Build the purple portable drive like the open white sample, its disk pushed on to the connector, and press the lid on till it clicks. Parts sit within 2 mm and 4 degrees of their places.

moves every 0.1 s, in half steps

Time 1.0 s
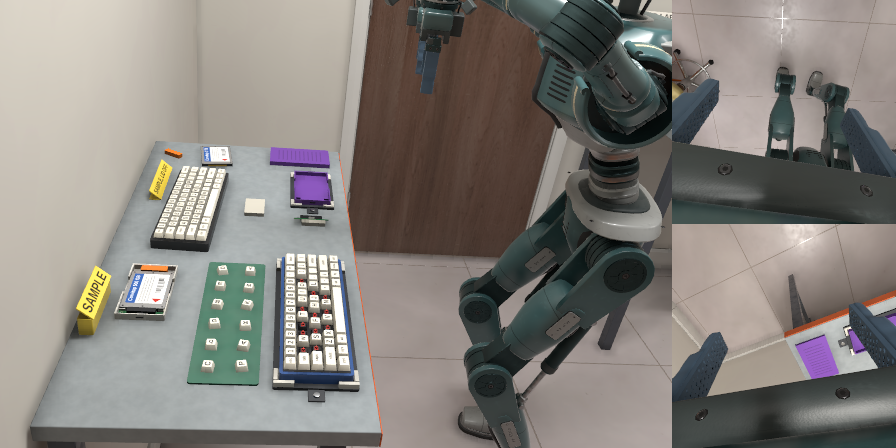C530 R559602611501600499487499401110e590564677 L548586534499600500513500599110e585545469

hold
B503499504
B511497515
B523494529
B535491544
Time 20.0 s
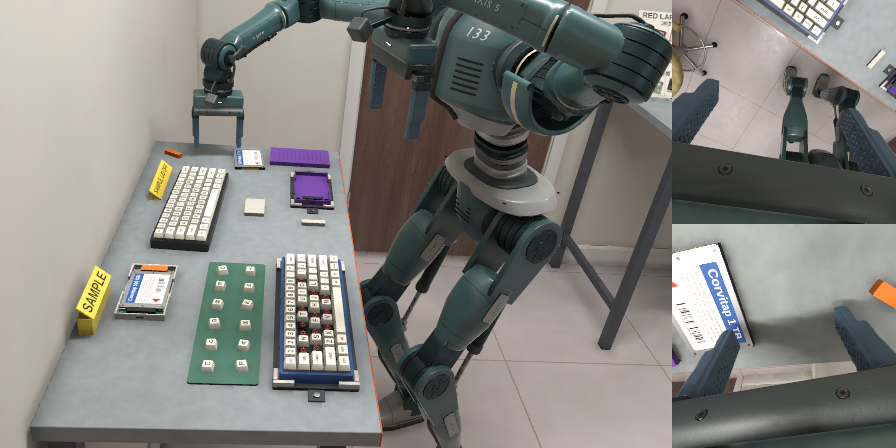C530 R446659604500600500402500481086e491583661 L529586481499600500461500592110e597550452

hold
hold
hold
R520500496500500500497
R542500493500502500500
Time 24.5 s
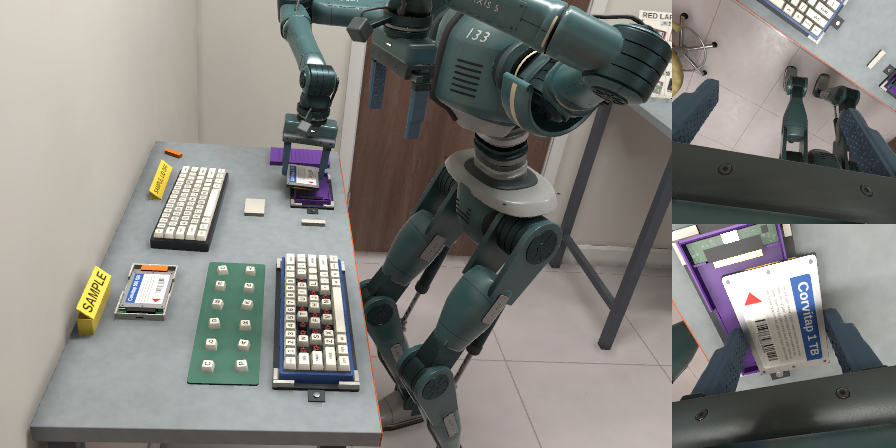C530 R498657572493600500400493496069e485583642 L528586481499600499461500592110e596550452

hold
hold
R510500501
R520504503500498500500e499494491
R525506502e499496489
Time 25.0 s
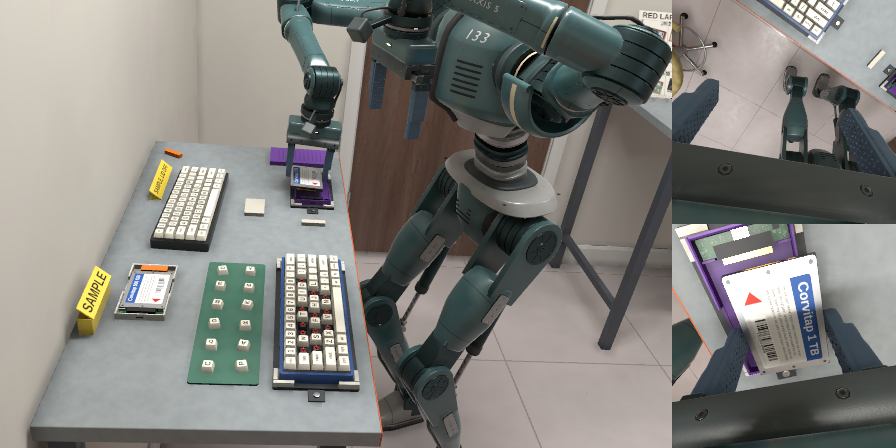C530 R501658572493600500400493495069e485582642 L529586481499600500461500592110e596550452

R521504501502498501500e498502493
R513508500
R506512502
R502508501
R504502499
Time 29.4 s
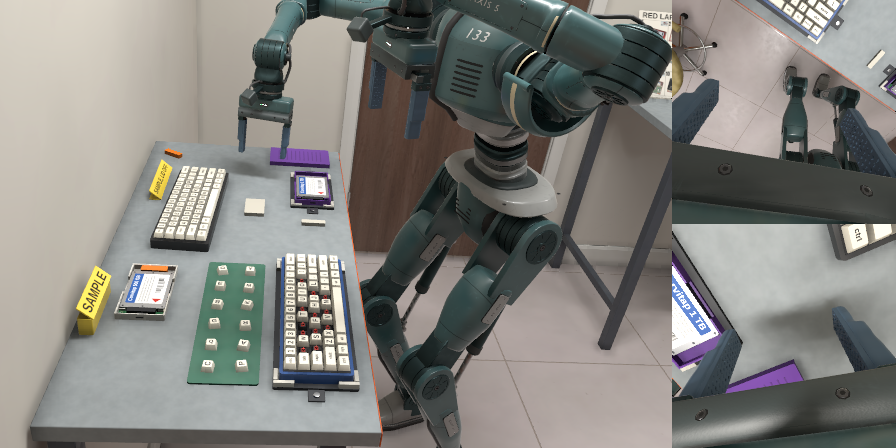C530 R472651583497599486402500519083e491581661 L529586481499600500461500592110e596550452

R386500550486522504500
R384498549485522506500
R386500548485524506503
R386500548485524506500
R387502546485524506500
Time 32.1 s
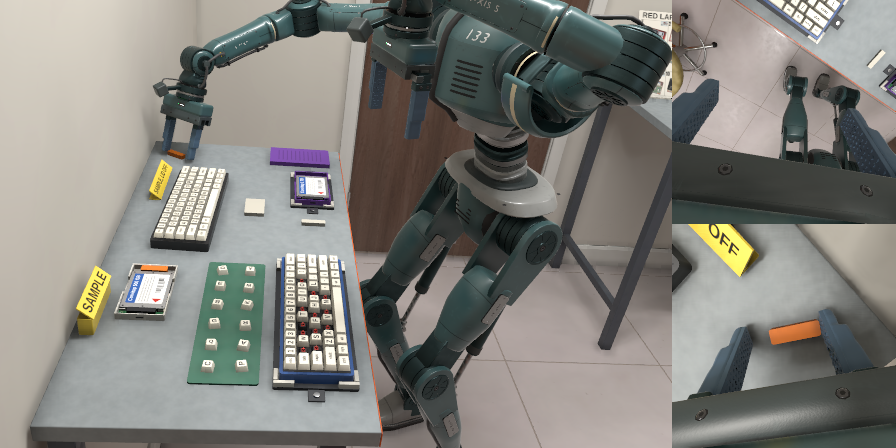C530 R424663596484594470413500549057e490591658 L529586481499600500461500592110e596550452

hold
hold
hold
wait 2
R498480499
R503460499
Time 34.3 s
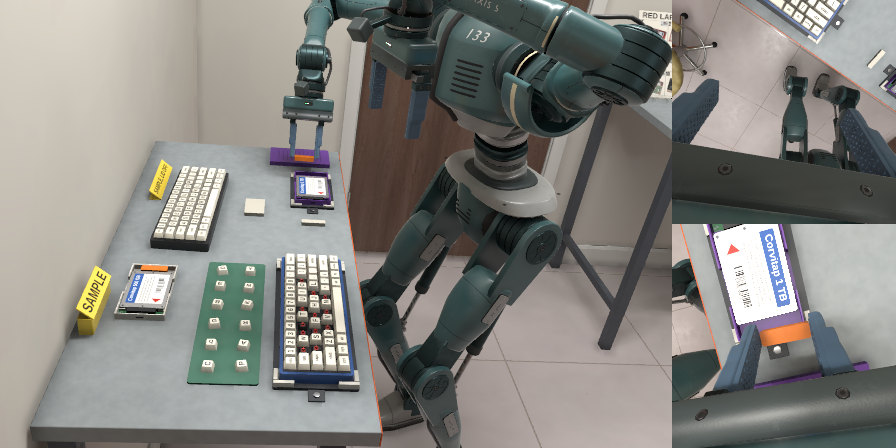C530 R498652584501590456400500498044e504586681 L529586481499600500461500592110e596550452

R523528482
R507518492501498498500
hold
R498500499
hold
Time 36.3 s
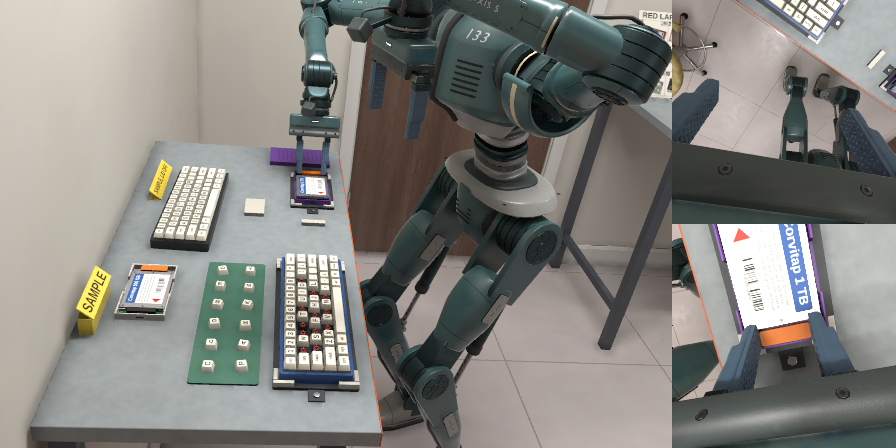C530 R503661582503593465400501495044e499590674 L529586481499600500461500592110e596550452

R501506498
hold
hold
R500500500500500500505
hold
hold
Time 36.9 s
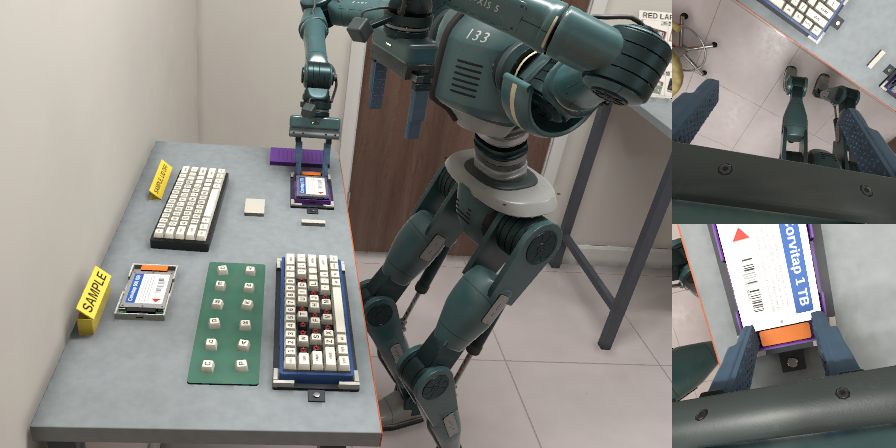C530 R503661582503593464400501495049e499590674 L529586481499600500461500592110e596550452

hold
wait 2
R497482501500502500500e500488500
R496464505502510501508e502478507
R492462518506530500500
R487472532511550499515
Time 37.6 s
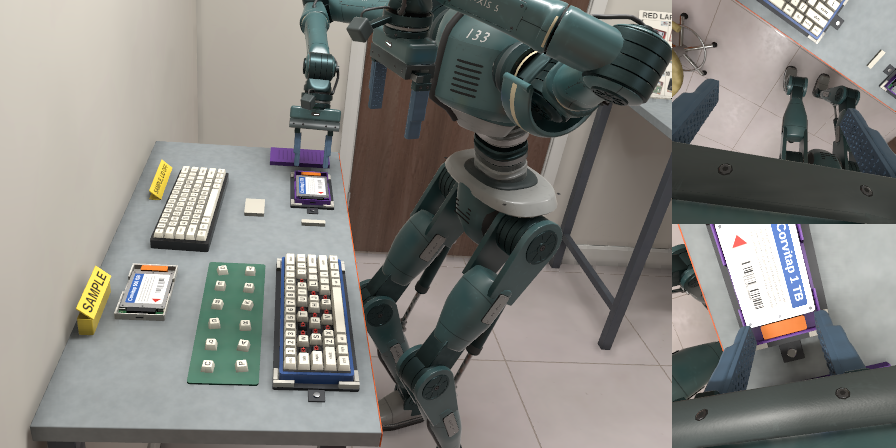C530 R502656583499594466400501505057e500587675 L529586481499600500461500592110e596550452

R483486538513564498500
R481494542514570496508
R484500545515570493500
R484502545514570490509e502496501
R485502544512572489500e501492503
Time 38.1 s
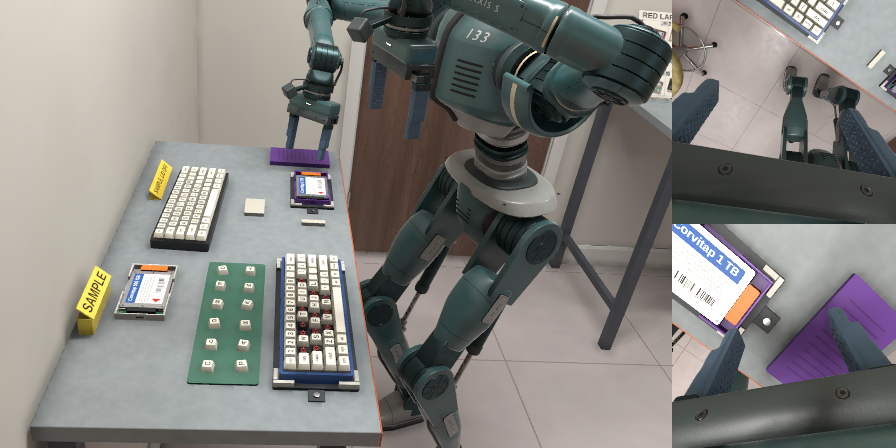C530 R498654595489598484421501562081e502586678 L529586481499600500461500592110e596550452

R487500544512572489508
R489500545511570487500
R490502543507570486507
R489504538505566487500
R492508535505558487500
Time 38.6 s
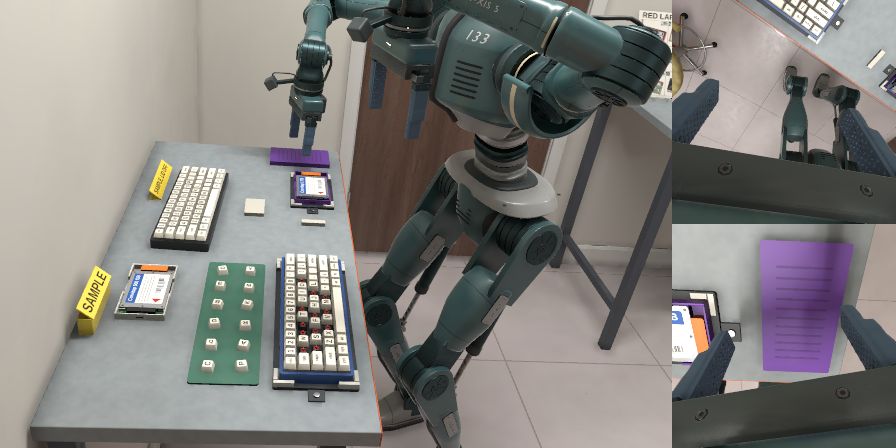C530 R494654606495600498474501597096e504586681 L529586481499600500461500592110e596551452

R493518525503540491500
R497526514501522496500
R499518504501508498500
R500506500500502500500
hold
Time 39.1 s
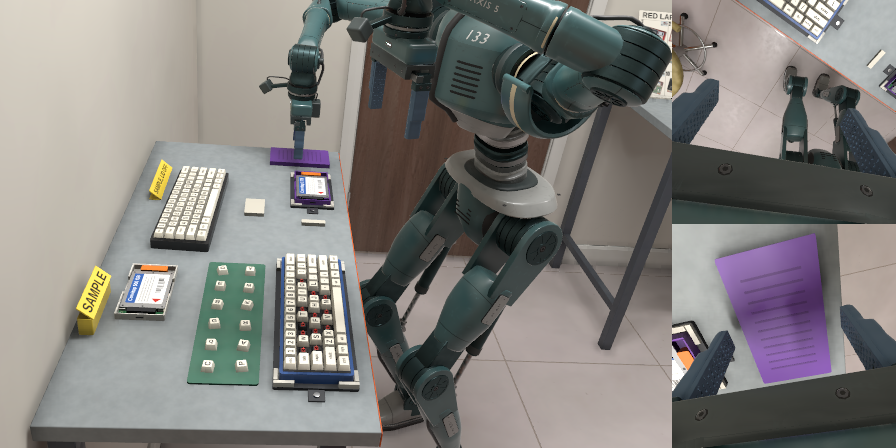C530 R493658609500600500495500600096e505587682 L529586481499600500461500592110e596551452

hold
R496512499
R494524498
R496528499
R498524499
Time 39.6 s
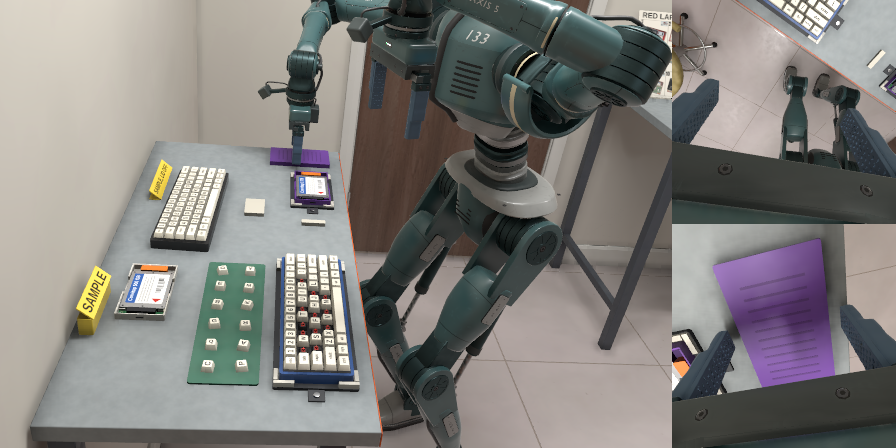C530 R493662609500600500495500600096e505588681 L529586481499600500461500592110e596551452

hold
R500504500
hold
hold
R500500500501502498482
hold
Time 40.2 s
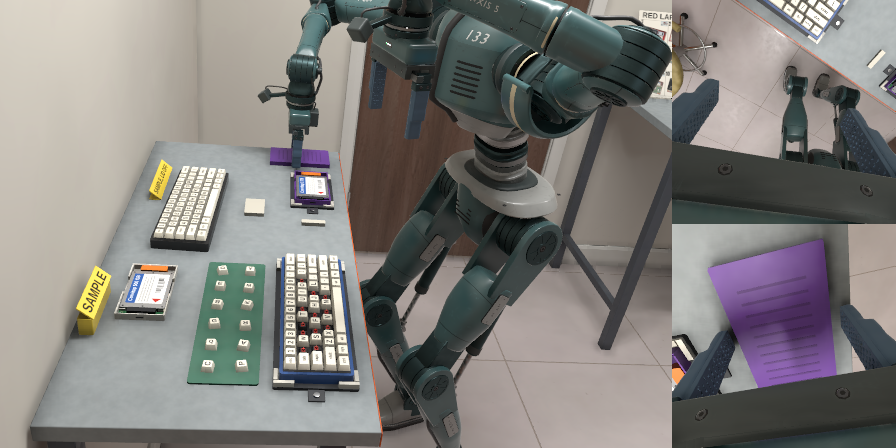C530 R493664609500600500495500600095e505589681 L529586481499600500461500592110e596551452

R498500499500500500500
hold
hold
hold
R500500500500500500496
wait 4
R501480498e501486504
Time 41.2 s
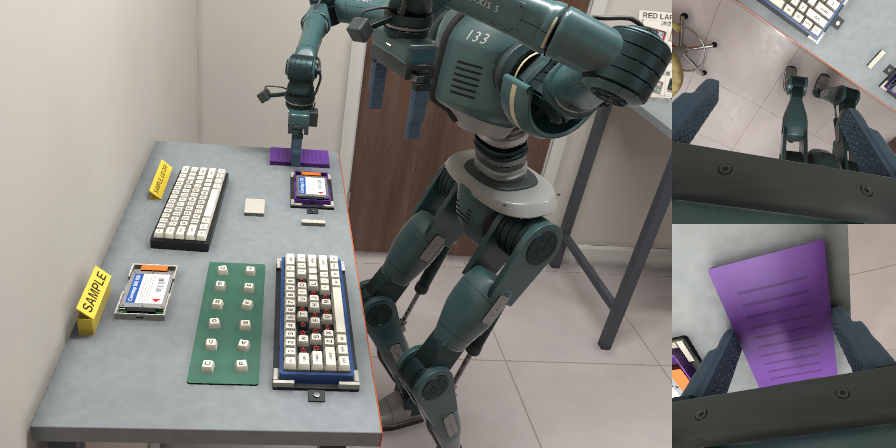C530 R493664609500600500495500600081e504589681 L529586481499600500461500592110e596551452

R501458496500498500500
R501440484500484500500
R503436467500466500500
R503456448502446501500
R504484434504430501500
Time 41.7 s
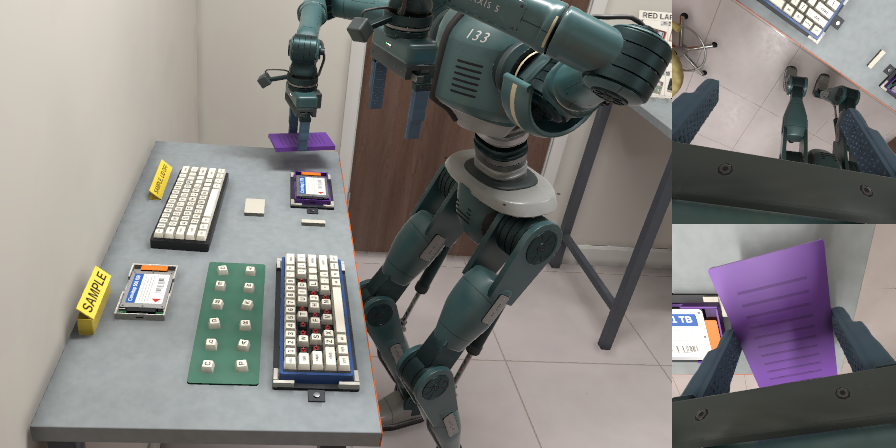C530 R493651603500600500472500596081e501585677 L529586481499600499461500592110e596550452

R504498427504424501500e449494426
R504500427502424501500
R504500427501424503500
R506502428501424503500
R506500428499424502500
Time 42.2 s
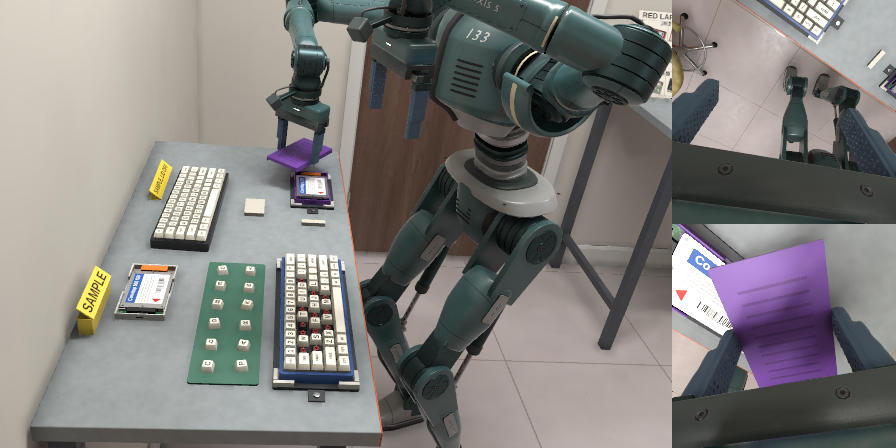C530 R495651582497600502413497549081e489584657 L529586481499600499461500592110e596550452

R504500427499424502500
R503506429501428503500
R503512436501434503500
R502524458499456502500
R500530481498478499500
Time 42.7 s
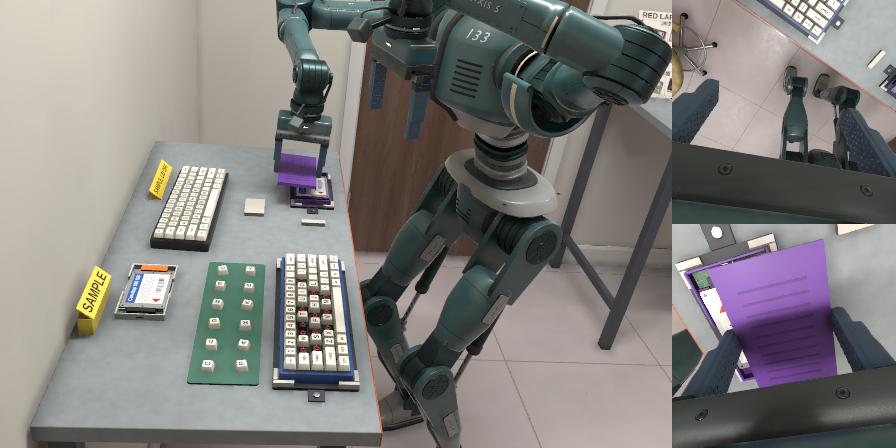C530 R495655566495600499400495497081e485586640 L529586481499600500461500592110e596550452

R499522496498492499500
hold
hold
hold
hold
R519502500e499492491
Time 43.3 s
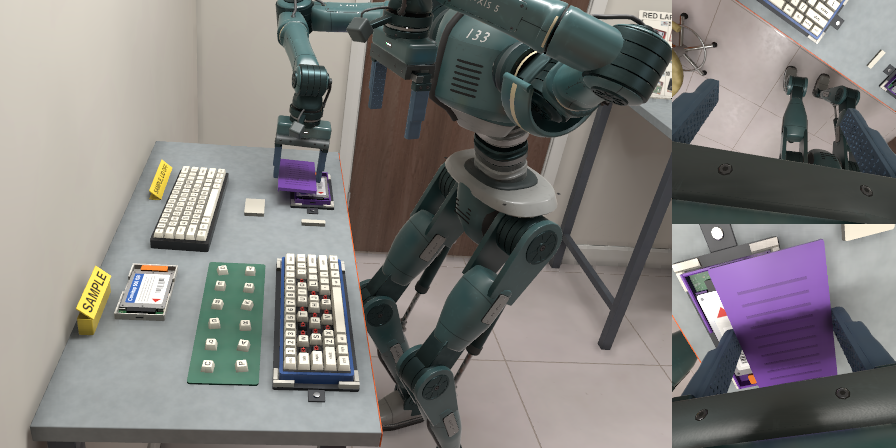C530 R495656566495600498400495495081e485587640 L529586481499600500461500592110e596550452

R538506500e499498491
R546508503
R541508504
R525510502
R509512499
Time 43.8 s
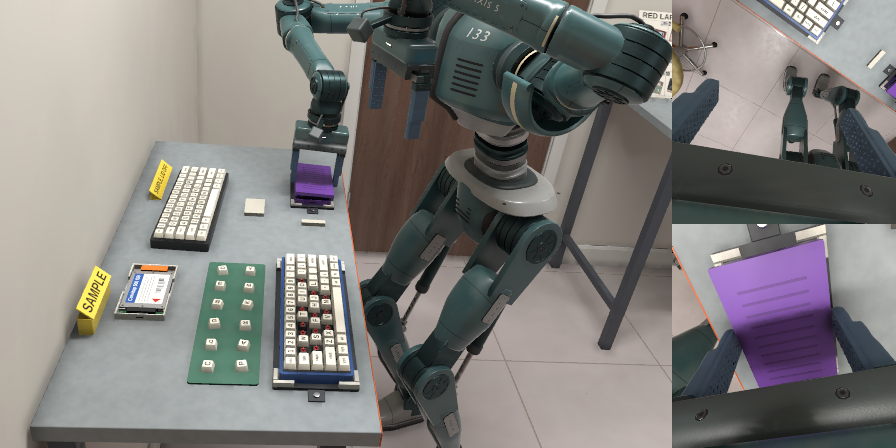C530 R505659567495600498400495495081e485588638 L529586481499600500461500592110e596550452

R498508499
R494504500
R494500500
R496500501
R496500501499502496500
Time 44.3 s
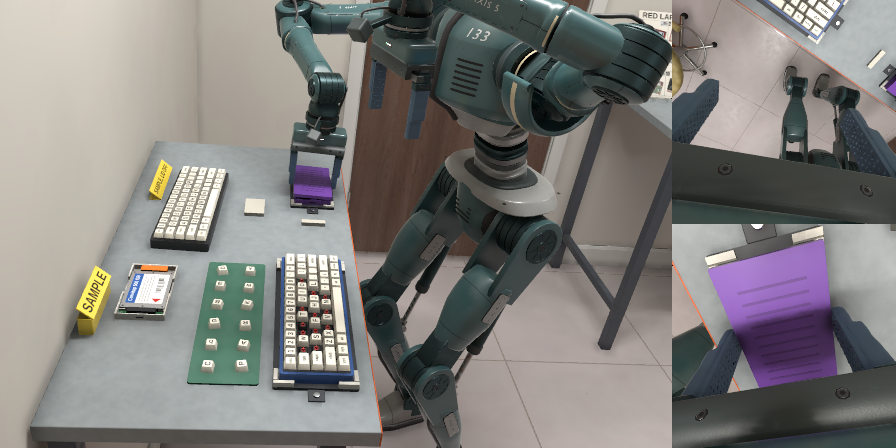C530 R504660567496600498400496495081e485589638 L529586481499600500461500592110e596550452

R497502501497502490500
R500504500496500492500
R502504501497500497500
R503502497
R502500494
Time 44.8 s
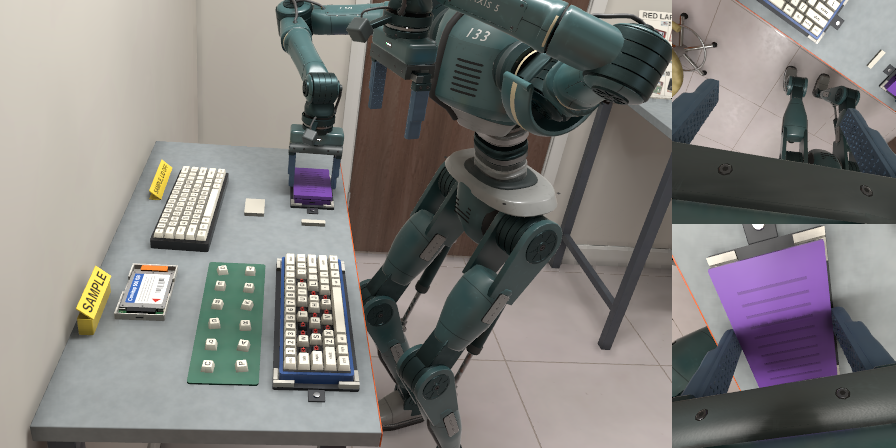C530 R504660566500600496400500496081e485590640 L529586481499600500461500592110e596550452

R502500494
R502500494
R501502496502500501500
R501502498504500499500
R501504498
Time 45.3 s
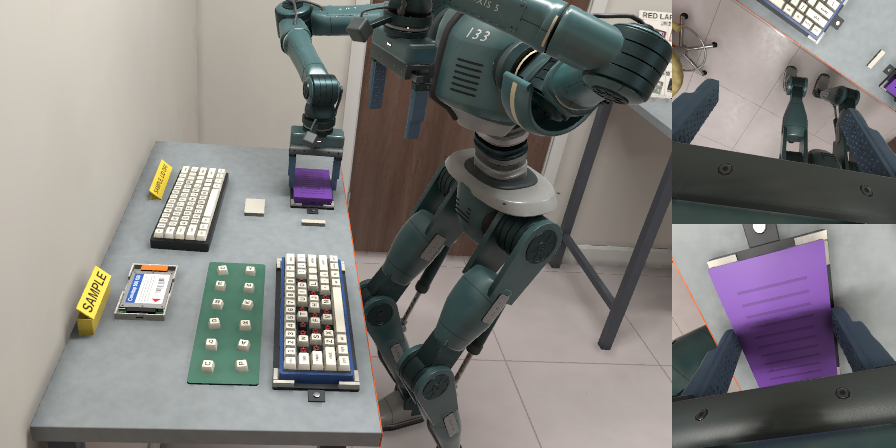C530 R504661566500600499400500495081e485590638 L529586481499600499461500592110e596550452

R500504500
R500504500500500500500
hold
hold
hold
R500498500500500500511
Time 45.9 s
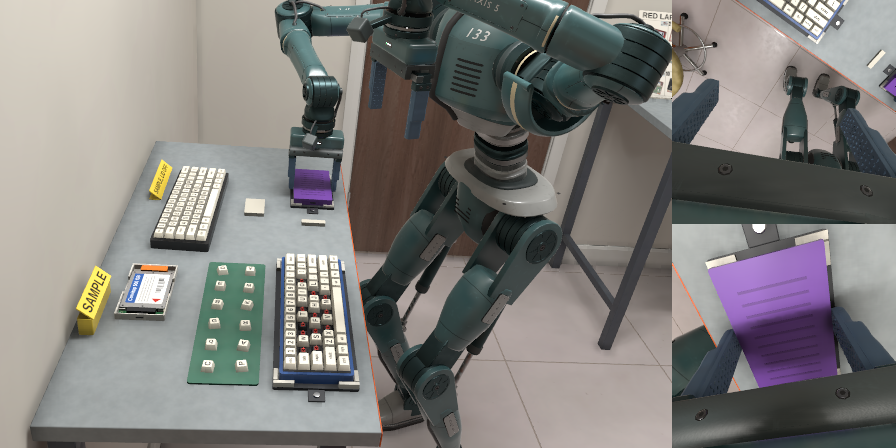C530 R504661566500600499400500495081e485590638 L529586481499600500461500592110e596550452

hold
hold
hold
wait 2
R500492500
R500482500500500500490
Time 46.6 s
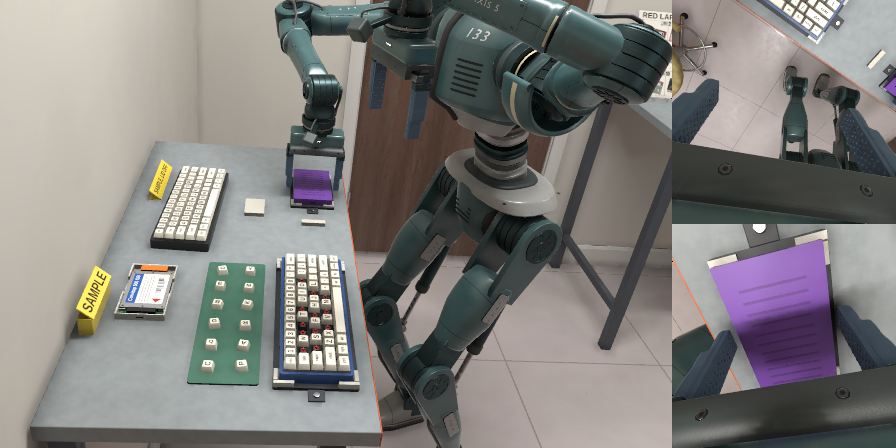C530 R504661566500600499400500495092e485590638 L529586481499600500461500592110e596550452

R501482511
R500490519501500498500
R499498515
R500500506
hold
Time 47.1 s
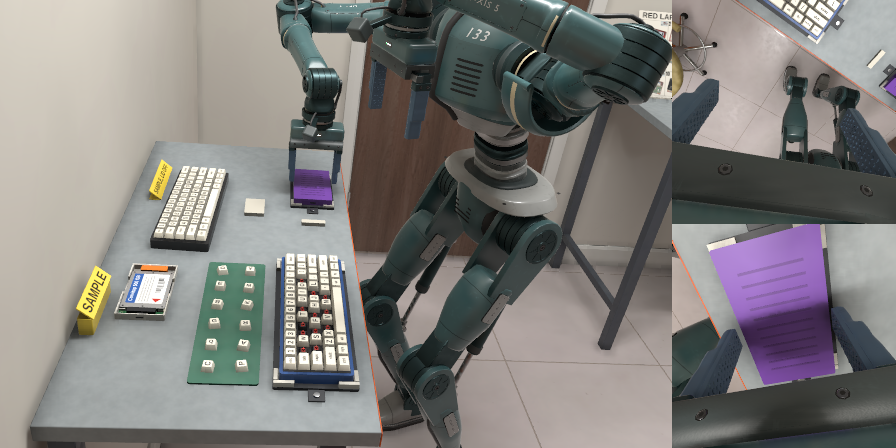C530 R504658569501600499400501495082e485589641 L529586481499600500461500592110e596550452

R500500500502500501489
hold
hold
hold
R500502500500500500489
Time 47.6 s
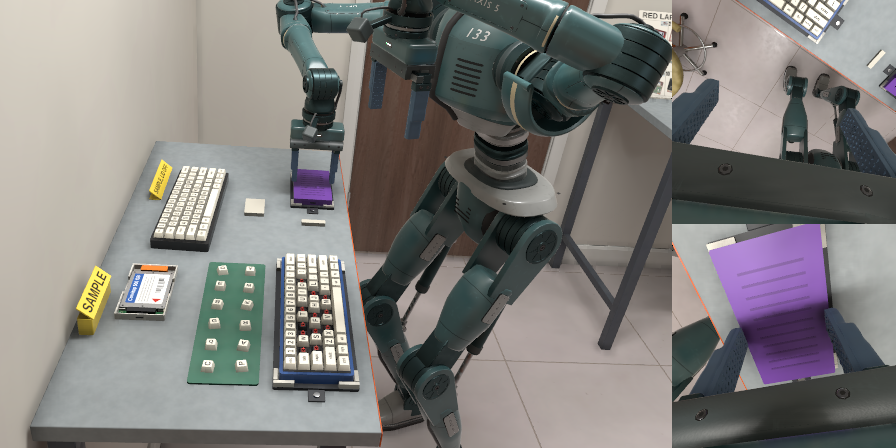C530 R504658569501600500400501495066e485589640 L529586481499600500461500592110e596550452

hold
R500504500
R500506500
R500508500
R500506500
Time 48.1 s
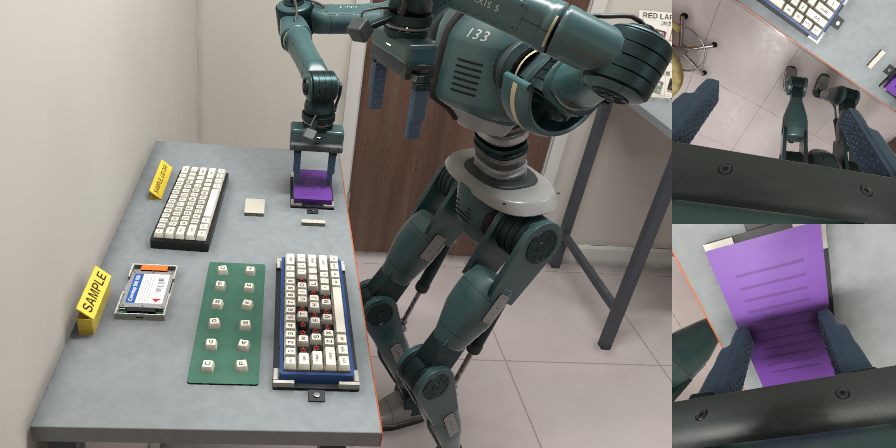C530 R504660569501600500400501495060e485589640 L529586481499600500461500592110e596550452

R500506500
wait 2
R500506500
R500512500
R500516500
R502520501
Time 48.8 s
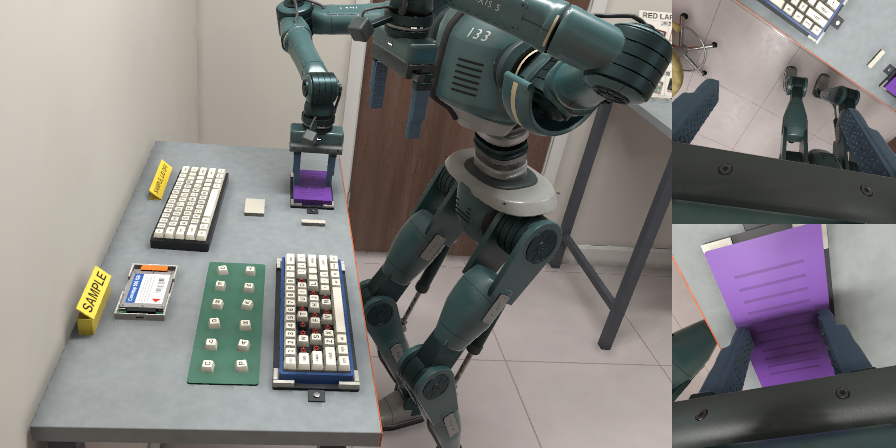C530 R504660569501600500400501495060e485590640 L529586481499600499461500592110e596550452

R502522501
R502526501
R502528501
R502530501
R502532501
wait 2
R502510501
R502486501500500500506
R503450499e497468503
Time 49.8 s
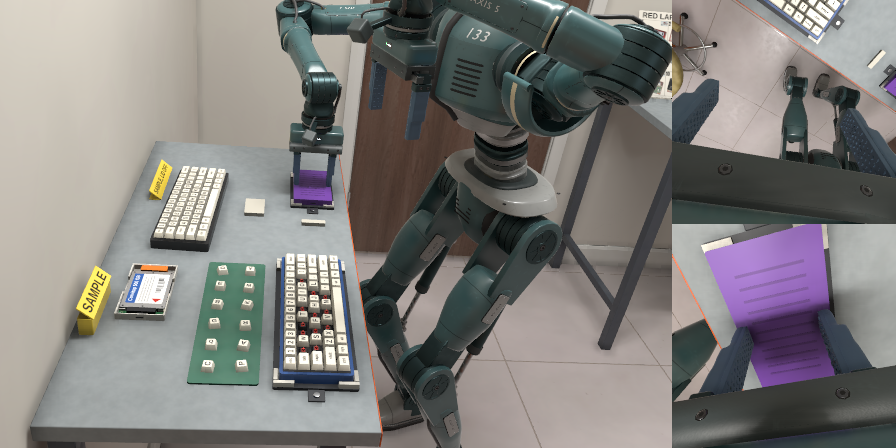C530 R504660569501600500400501495062e485590640 L528586481500600500461500592110e597550452

R501418498497500501517
R500418500
R500432500500500500518
R500444500
R501448498501500498517
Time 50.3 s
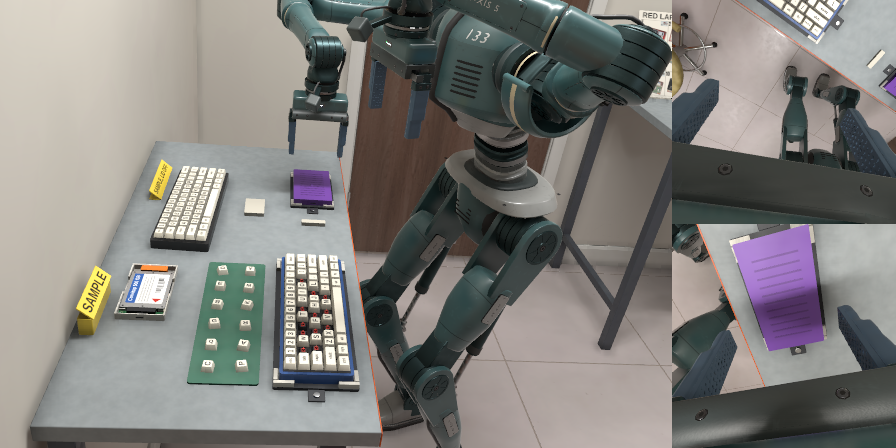C530 R504641569501600499400501495092e485580642 L528586481499600500461500592110e596550452

R501450498
R500454500500502500509
R500466500
R500478500
R500490500
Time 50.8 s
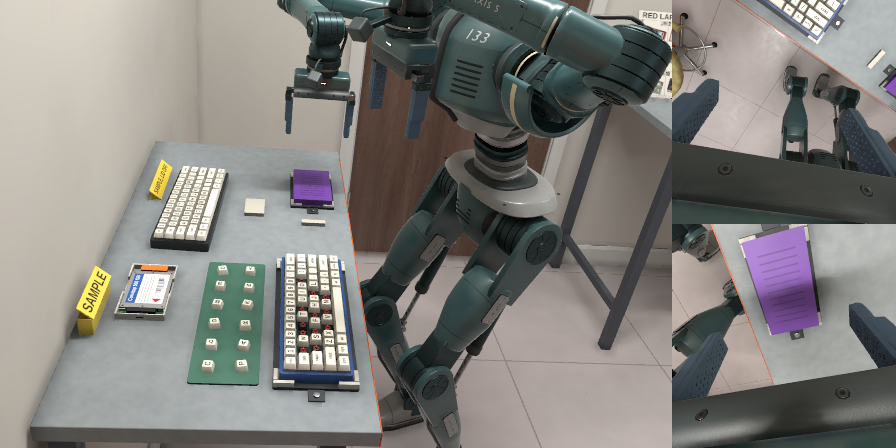C530 R504630569501600499400501496110e485575642 L529586481499600500461500592110e596550452

hold
hold
hold
hold
hold
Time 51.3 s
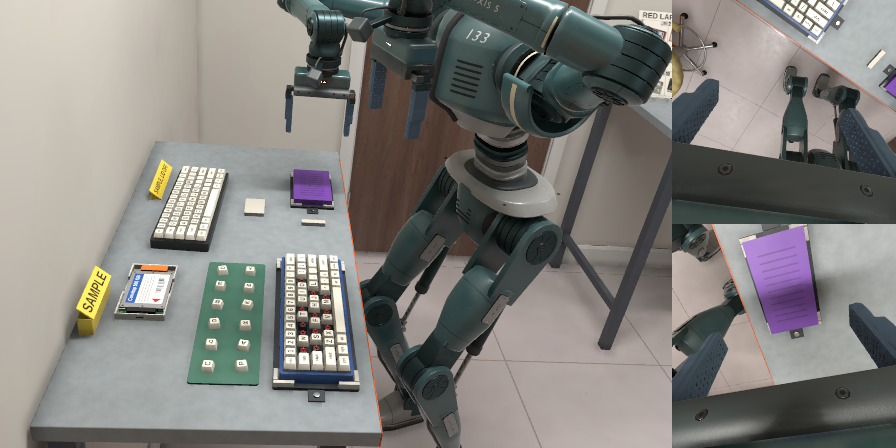C530 R504630569501600499400501496110e485575642 L529586481499600500461500592110e596550452

hold
hold
hold
hold
hold
